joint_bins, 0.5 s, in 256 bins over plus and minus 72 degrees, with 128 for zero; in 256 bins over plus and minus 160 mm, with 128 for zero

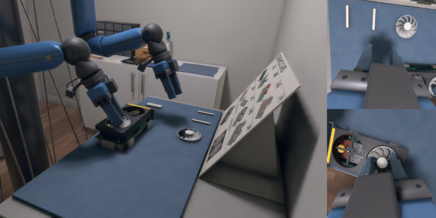R joints -30 -17 118 -2 -72 3, 391 -39 938, 44 23 -87, 46 -89 0, 42. L joints -5 -6 114 0 -80 0, 497 177 969, 47 -5 -88, -9 -100 0, 44. Torso joints 802. Base. Camera 738 -577 1253, -32 86 -41, 93 37 6

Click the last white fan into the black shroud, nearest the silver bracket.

129 128 133 128 124 128 114 124 132 122 126 130 132 118 128 128 128 128
